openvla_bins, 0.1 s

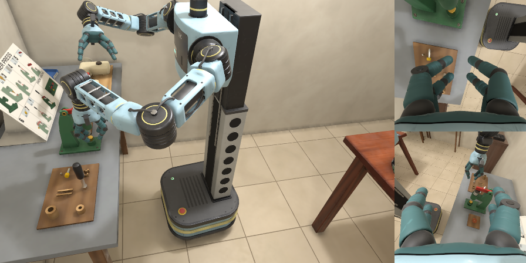R -397 -307 1038, 31 90 -31, -88 15 -45, 112, tips 19 -66 131, 19 66 131, -19 66 131, -19 -66 131. L -371 10 924, -7 69 72, 93 -22 30, 25, tips 18 21 131, 19 -21 131, -19 -20 131, -19 21 131. Base. Camera 1574, 4 -75 -66

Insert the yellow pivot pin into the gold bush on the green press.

128 128 128 128 128 128 255 128 128 128 128 128 128 128 128 128 128 128 128 115 142 127 122 136 131 59 128 128 128 128 128 128 128 128 128 128 128 128 128 128 128
